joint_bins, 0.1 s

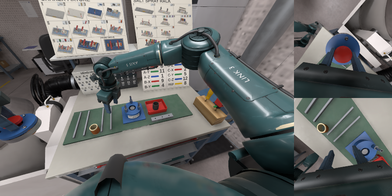R joints 106 3 -111 78 -71 67 10, 485 59 159, 6 11 -99, 87 -50 0, 58. L joints 124 69 -121 99 101 -90 -34, 438 400 216, 0 2 -100, 87 50 1, 50. Torso joints 466. Base. Head -15 42. Camera 111 -21 521, 72 -19 -67, -26 -97 0

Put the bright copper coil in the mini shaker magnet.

126 114 130 115 129 131 130 135 128 128 128 128 128 128 128 93 128 128 128 128 128 128
